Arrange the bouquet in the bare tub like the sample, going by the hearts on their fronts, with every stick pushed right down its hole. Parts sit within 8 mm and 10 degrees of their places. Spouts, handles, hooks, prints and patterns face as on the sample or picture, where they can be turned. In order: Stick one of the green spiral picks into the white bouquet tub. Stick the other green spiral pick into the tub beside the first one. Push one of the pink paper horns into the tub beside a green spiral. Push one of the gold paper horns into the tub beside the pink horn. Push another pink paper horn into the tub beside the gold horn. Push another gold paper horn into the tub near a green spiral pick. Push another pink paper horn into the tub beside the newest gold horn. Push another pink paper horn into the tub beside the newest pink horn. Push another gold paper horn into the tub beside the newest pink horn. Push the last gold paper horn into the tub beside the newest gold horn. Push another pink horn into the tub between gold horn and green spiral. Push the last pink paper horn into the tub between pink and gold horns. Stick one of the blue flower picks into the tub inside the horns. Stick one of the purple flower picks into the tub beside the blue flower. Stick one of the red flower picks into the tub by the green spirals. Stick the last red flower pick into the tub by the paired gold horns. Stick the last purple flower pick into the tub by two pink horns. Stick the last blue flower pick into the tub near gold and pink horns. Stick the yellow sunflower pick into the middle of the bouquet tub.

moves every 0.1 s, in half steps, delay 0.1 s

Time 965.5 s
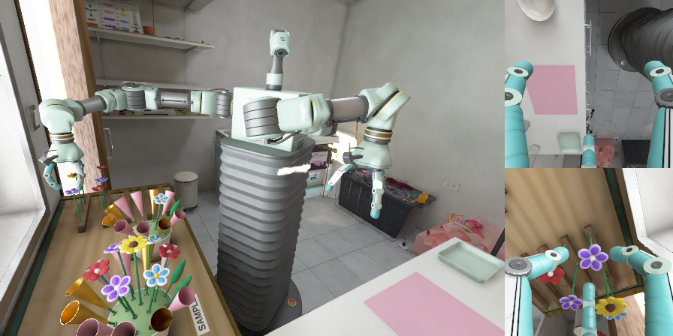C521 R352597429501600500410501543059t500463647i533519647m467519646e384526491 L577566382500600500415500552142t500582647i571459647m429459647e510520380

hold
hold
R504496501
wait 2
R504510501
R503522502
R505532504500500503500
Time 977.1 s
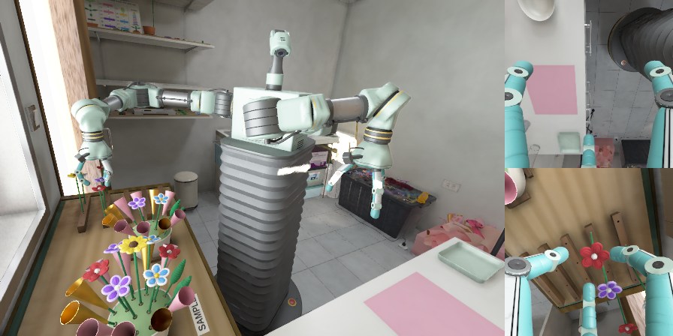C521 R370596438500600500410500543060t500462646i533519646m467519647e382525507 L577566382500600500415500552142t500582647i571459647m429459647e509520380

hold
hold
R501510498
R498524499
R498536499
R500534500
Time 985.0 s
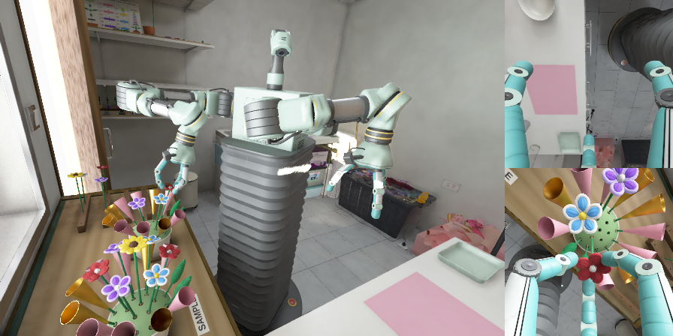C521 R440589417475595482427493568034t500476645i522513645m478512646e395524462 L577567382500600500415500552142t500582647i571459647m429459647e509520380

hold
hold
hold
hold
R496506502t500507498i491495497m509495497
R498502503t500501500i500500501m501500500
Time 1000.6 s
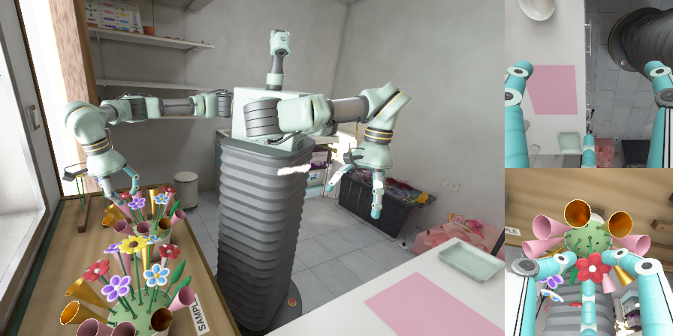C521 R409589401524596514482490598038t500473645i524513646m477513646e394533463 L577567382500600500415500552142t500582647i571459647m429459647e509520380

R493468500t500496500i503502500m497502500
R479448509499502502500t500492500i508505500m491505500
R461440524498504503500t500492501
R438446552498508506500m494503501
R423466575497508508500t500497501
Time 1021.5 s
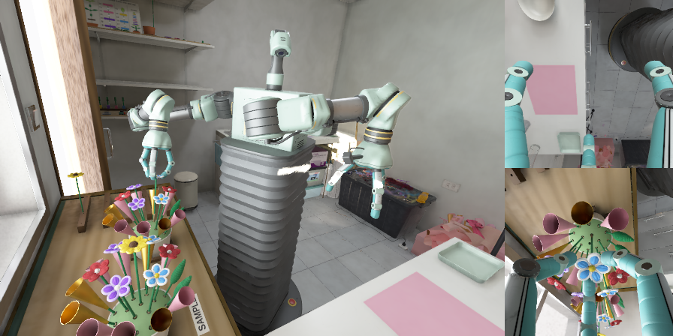C521 R423583429497596473594494466036t500474646i522512646m477513646e386550497 L577566382500600500415500552142t500582647i571459647m429459647e509520380

Rt500505499i490496497m509497497
Rt500506498i489496496m510496496
hold
R503502500t500508497i486494495m512495495
R504508498498502499500t500512496i482491492m517492493
R504514495t500512495i481491491m518492492
R502522494
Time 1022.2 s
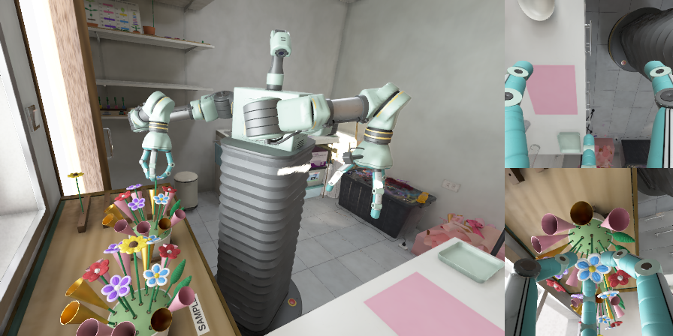C521 R423585428497596473594493465034t500475645i522512645m478513646e386551497 L577567382500600500415500552142t500582647i571459647m429459647e509521380

R503528492
R503532492
R504530491
hold
R502510497
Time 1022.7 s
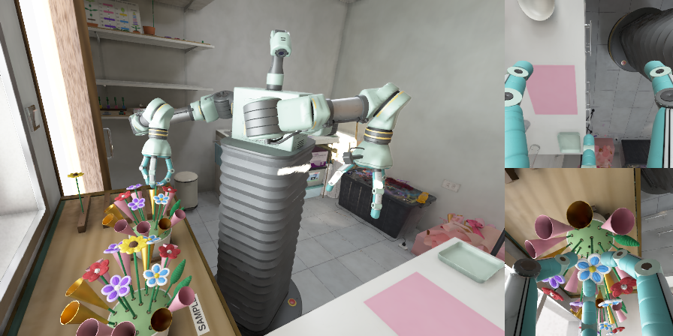C521 R423590427497596472593493465034t500475645i522512645m478513645e387554498 L577566382500600500415500552142t500582647i571459647m429459647e509521380

hold
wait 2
R503504500t500506498i490496497m509496497
R503500500t500500501i499500500m501500500
R503496502t500499500i501501500m499501500
R503492502t500497500i502501500m498501500
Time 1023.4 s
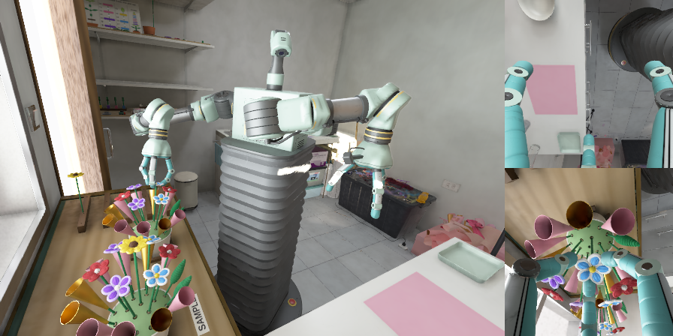C521 R423589427497596472593493465037t500474646i523513645m477514646e387554497 L577567382500600500415500552142t500582647i571459647m429459647e509521380

R504482505t500496500i502501500m497502500
R500468510t500491500i507504500m493504500
R487450518502498501500t500489501i510506501m491505501
R468438524503496502500m492504501
R434442526504494501500
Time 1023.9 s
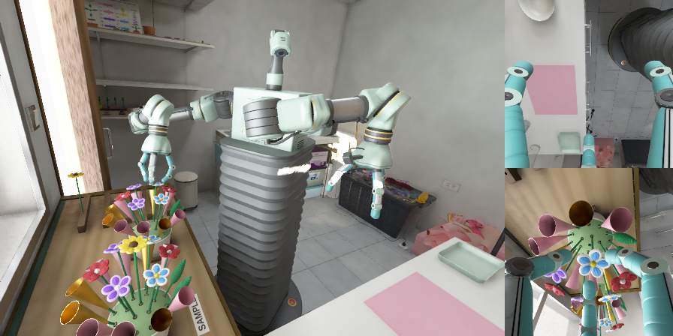C521 R422584429497596473594493466057t500463646i531518646m469518646e385549499 L577567382500600500415500552142t500582647i571459647m429459647e509520380

R406458528507494500500t500498500
R386480529507492500500
R379498528509490501500
R378514526509488501500
R379524524510488500500
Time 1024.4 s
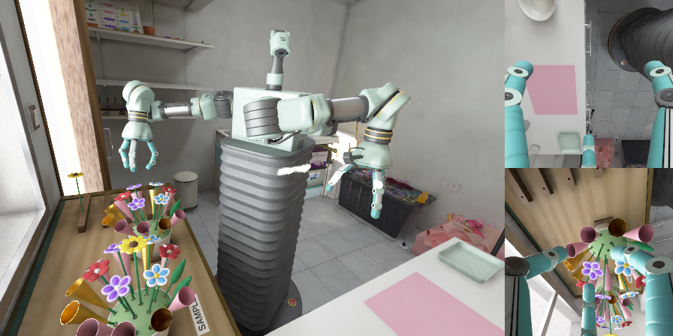C521 R400578435498597478596495471063t500460646i534520646m466520647e383542513 L577566382500600500415500552142t500582647i571459647m429459647e509520380

R382528523512488501500
R383530522512488501500
R382528521512486504500
R380526522513486502500
R380518522513484502500
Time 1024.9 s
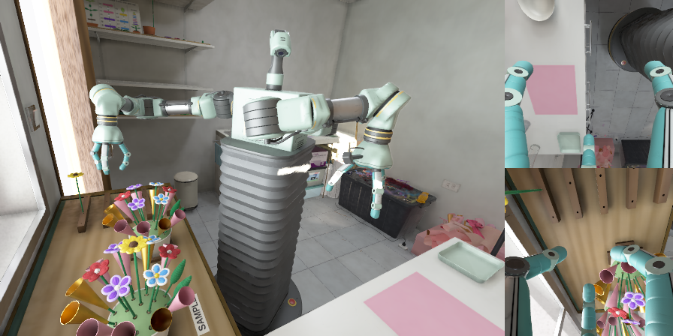C521 R374585440500599486598497480063t500460646i534520646m466520647e383540516 L577566382500600500415500552142t500582647i571459647m429459647e509520380

R380514522513484502500
R383506522513484502500
R388502523513484502500
R410502519512486504500
R436504513509488504500
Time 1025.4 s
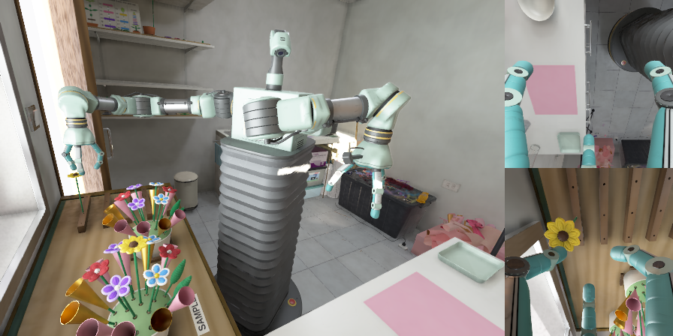C521 R348588445502600496600498492063t500460646i534520646m466520647e383536507 L577566382500600500415500552142t500582647i571459647m429459647e510520380

R467502508
hold
R500496503502500501500
hold
hold
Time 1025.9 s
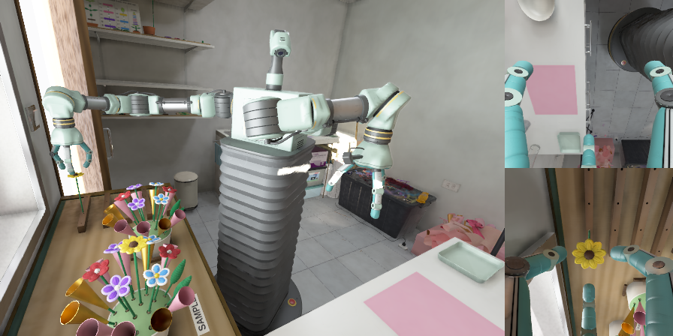C521 R341589447500600500600500496063t500460646i534520646m466520647e383535504 L577566382500600500415500552142t500582647i571459647m429459647e510520380

R504512501
R504526501500498500500
R504538501
R503534500499496502500
R504522501
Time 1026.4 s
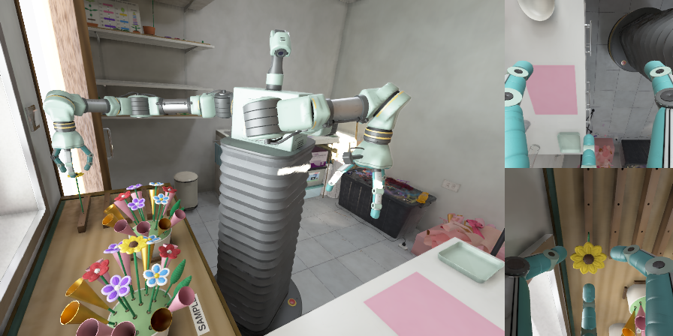C521 R341594447501600500600499496063t500460646i534520646m466520647e383538504 L577566382500600500415500552142t500582647i571459647m429459647e510520380

hold
hold
hold
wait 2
Rt500508500i493496500m507496500
Rt500512500i490494500m510494500
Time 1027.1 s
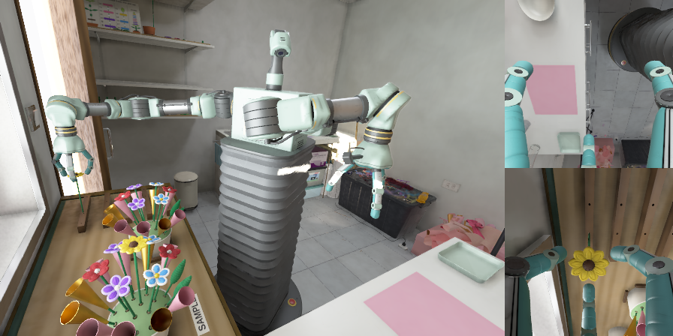C521 R341596447500600500600500497063t500461646i534519646m466520647e383539504 L577566382500600500415500552142t500582647i571459647m429459647e510520380

Rt500512500i490494500m510494500
Rt500503499i496498499m504497499
Rt500505498i492496497m508495497
Rt500508497i489494495m511493495
Ri490494496m511494496
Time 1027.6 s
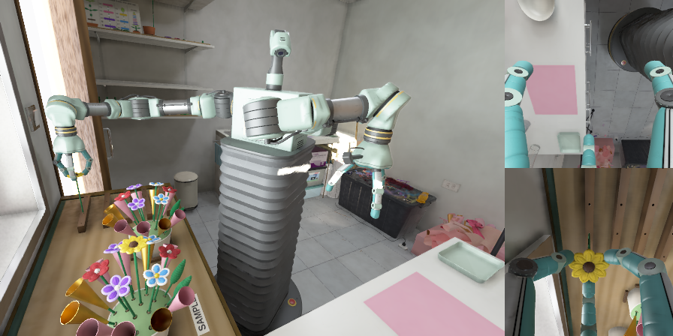C521 R341596447500600500600500497043t500471646i526515646m474514646e383539504 L577566382500600500415500552142t500582647i571459647m429459647e510520380

hold
Ri491495497
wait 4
R504496501
hold
hold
R504474501
R504448501
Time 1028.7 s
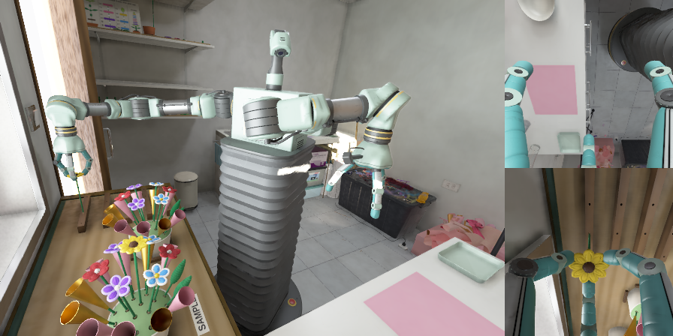C521 R342594446500600500600500497042t500471646i525514646m475514646e383539504 L577566382500600500415500552142t500582647i571459647m429459647e510520380

R507418500
R514402498
R536396484
R560396472
R585402460
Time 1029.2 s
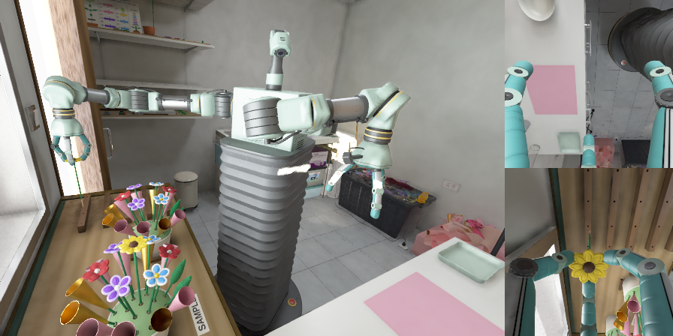C521 R348574443500600500600500498042t500471646i525514646m475514646e382529504 L577566382500600500415500552142t500582647i571459647m429459647e510520380

R596406456
R602410455e504448471
R603414456e506442467
R605414457i492494497m509494496e509438464
R605416460503500500500e513436458
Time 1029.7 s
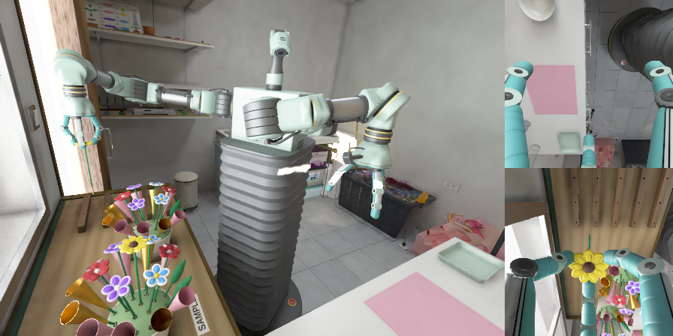C521 R367558434500600500600500497042t500471646i525514646m475514646e383518500 L577566382500600500415500552142t500582647i571459647m429459647e510520380

R606416458
R606420458
R608422457500500500500e523444445
R610426456
R615432457
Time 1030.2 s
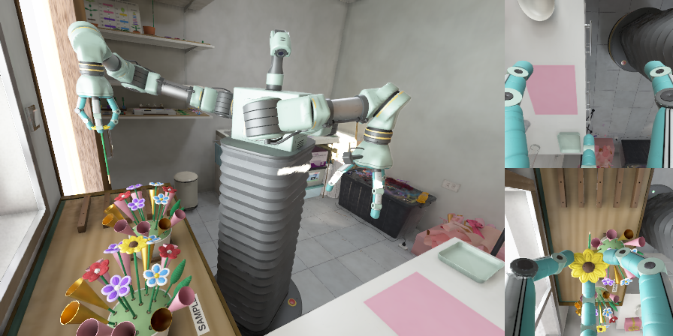C521 R389541425499600501600501497042t500471646i526513646m475514646e387505491 L577566382500600500415500552142t500582647i571459647m429459647e509520380

R619440455e533452430
R621454452502500501500e537458425
R622474450
R617512454
R604552459
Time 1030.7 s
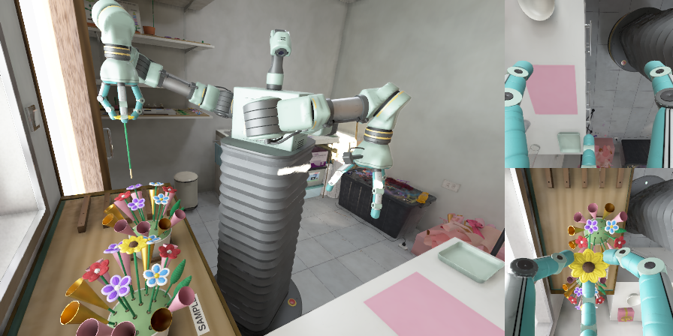C521 R414533414498600502600502497042t500471646i526513646m475514646e394498475 L577567382500600500415500552142t500582647i571459647m429459647e509520380

R573590471
R542614483
R518626496t500508497i491495497m508494497
R506626502
R502604504
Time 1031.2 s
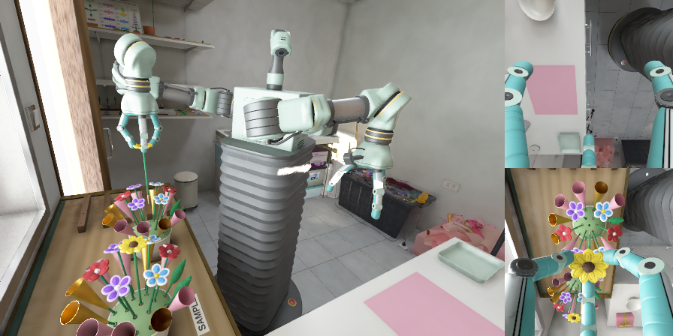C521 R424556409499600502600502497042t500471646i526514646m475514646e393516468 L577567382500600500415500552142t500582647i571459647m429459647e510520380

R500578503
R502542501
R502518501
hold
hold
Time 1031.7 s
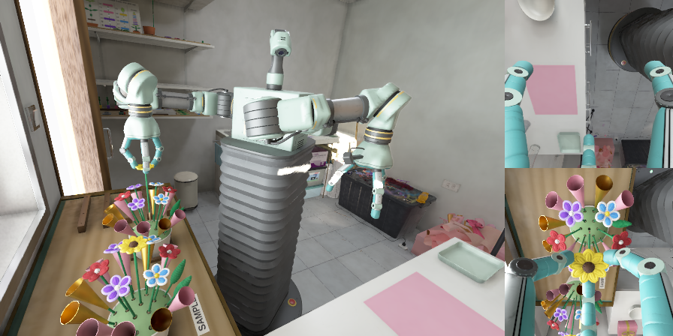C521 R424567409499600502600501497042t500471646i525514646m475514646e392523468 L577567382500600500415500552142t500582647i571459647m429459647e510520380

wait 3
R500498503
hold
R500498503
hold
hold
R502508504500502503500
R503518507
R503526507
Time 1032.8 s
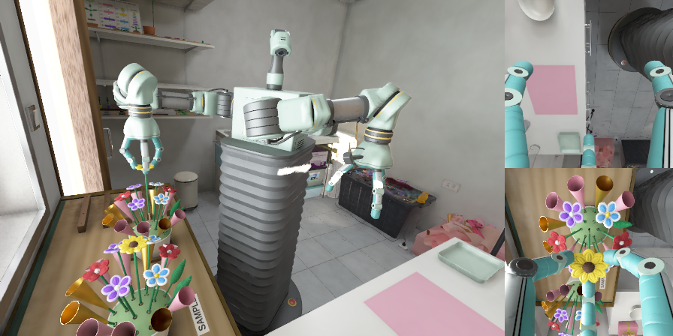C521 R424569410498600502600502497042t500471646i525514646m475514646e392524469 L577567382500600500415500552142t500582647i571459647m429459647e510520380

R502526504
R502524501
R502520501
hold
hold
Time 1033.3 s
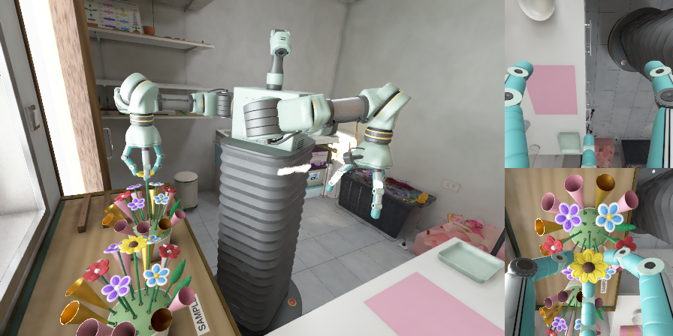C521 R424573410497600502600503496042t500471646i525514646m475514646e391527469 L577567382500600500415500552142t500582647i571459647m429459647e510520380

R502502501
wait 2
R502508501500502500500t500512496i486491495m513490495
R500516503t500514494i484490493m515489493
R502526504t500515494i484490493m516489493
R502532504
R503534502t500514495
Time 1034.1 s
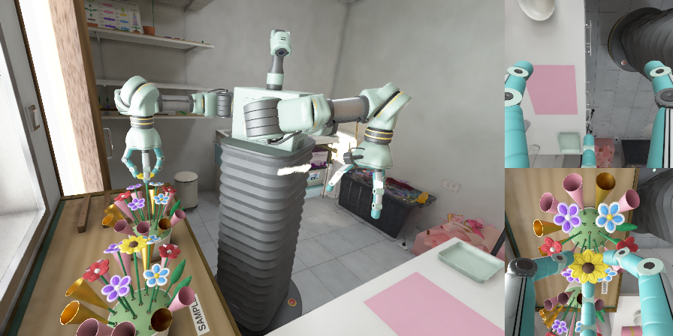C521 R424576410497600502600503495041t500471645i524513645m475513646e391530469 L577567382500600500415500552142t500582647i571459647m429459647e509520380

R502532501
R502522501
R500514503
hold
hold
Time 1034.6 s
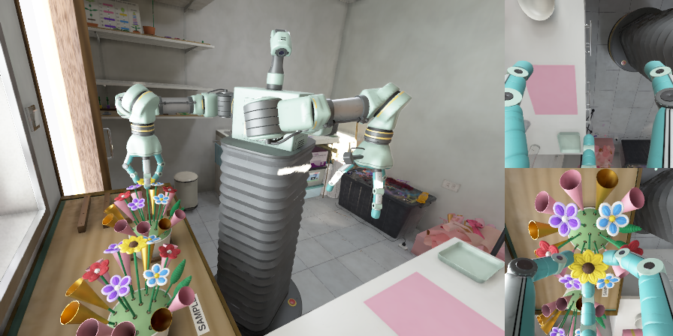C521 R424580410497600502600503495040t500471645i524513645m475513646e391532469 L577567382500600500415500552142t500582647i571459647m429459647e509520380

hold
R502506501t500511496i489492496m512492495
R502502501t500504499i496497499m504497499
R502498501t500499500i501500500m499500500
R502494504t500498500i501501500m498501500
R502482504t500497500i502502500m498501500
R502468504t500496500i503502500m497502500
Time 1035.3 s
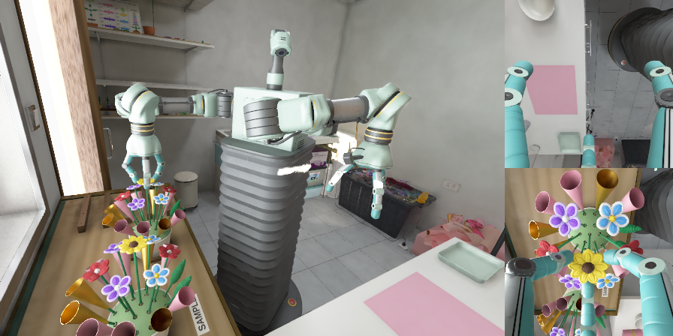C521 R424580410497600502600503495045t500469646i526514645m473514646e391531469 L577567382500600500415500553142t500582647i571459647m429459647e509520380

R502444511t500492500i508505500m492505500
R501432526t500494501i507504501
R495438558498500499500t500496501i505503501m495504501
R486456588
R480474614t500499500e465502593
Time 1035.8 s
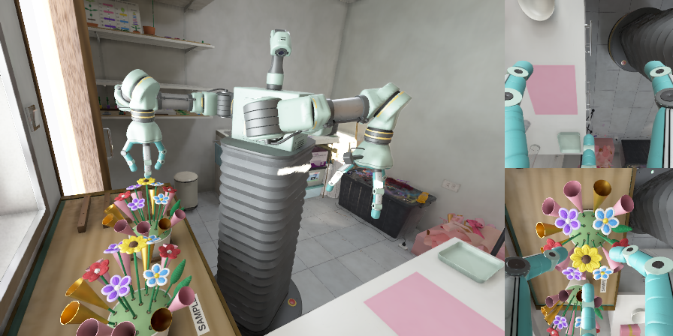C521 R423569416498600502600502496063t500461647i534519646m465519646e388524476 L577567382500600500415500552142t500582647i571459647m429459647e510520380

R477480624500500497500i501501500
R480482624500500497500
R480484616500500497500
R487486594
R491488567
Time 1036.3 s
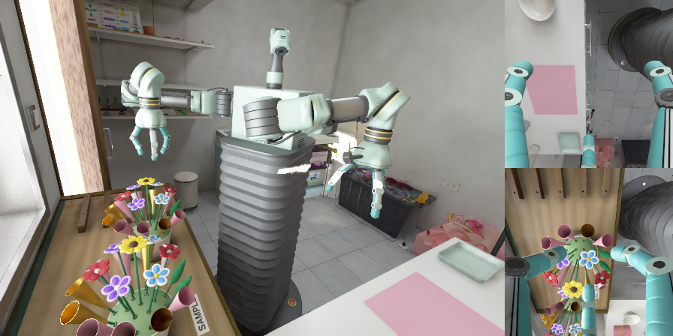C521 R419565441499600500600501495064t500460647i535520646m465520647e383525499 L577566382500600500415500552142t500582647i571459647m429459647e509520380

R496492536501500498500
hold
hold
hold
hold
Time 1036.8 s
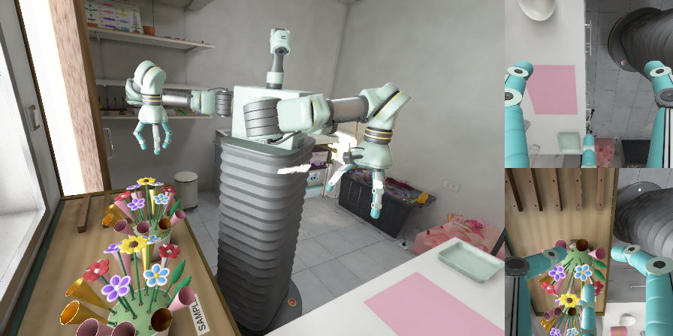C521 R418564447500600500600500496064t500460647i535520646m465520647e382525504 L577567382500600500415500552142t500582647i571459647m429459647e509520380

R503496502
hold
R505496504
hold
hold
hold
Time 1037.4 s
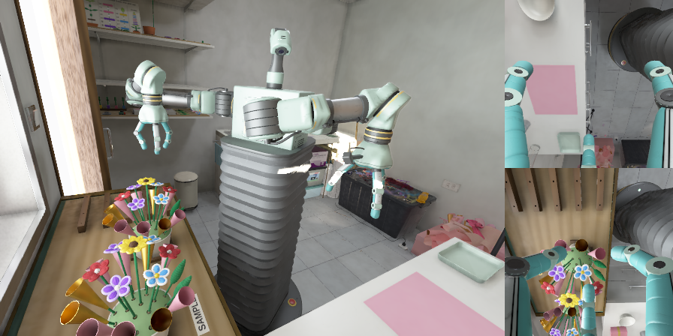C521 R418564448500600501600500495064t500460647i535520646m465520647e382525504 L577566382500600500415500552142t500582647i571459647m429459647e509520380

hold
hold
hold
hold
hold
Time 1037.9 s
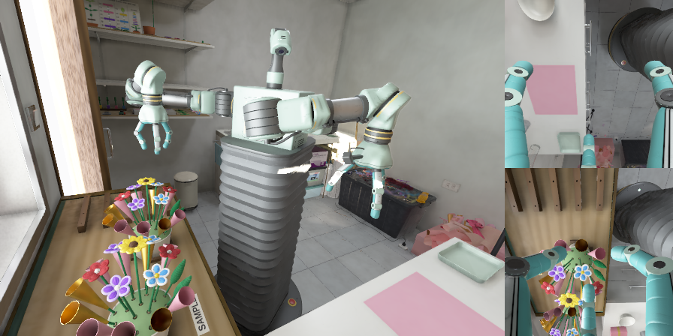C521 R418564448500600501600500495064t500460647i535520646m465520647e382525504 L577566382500600500415500552142t500582647i571459647m429459647e509520380

hold
hold
hold
hold
hold
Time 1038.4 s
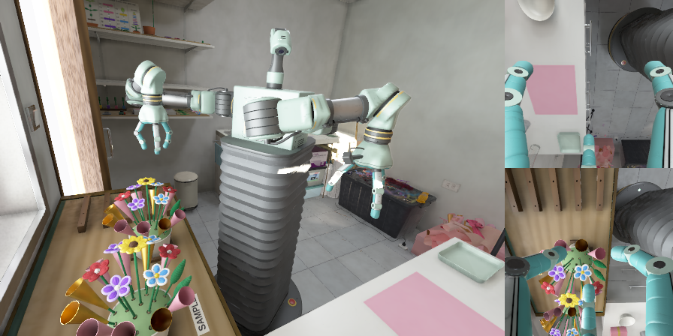C521 R418564448500600501600500495064t500460647i535520646m465520647e382525504 L577566382500600500415500552142t500582647i571459647m429459647e509520380

done
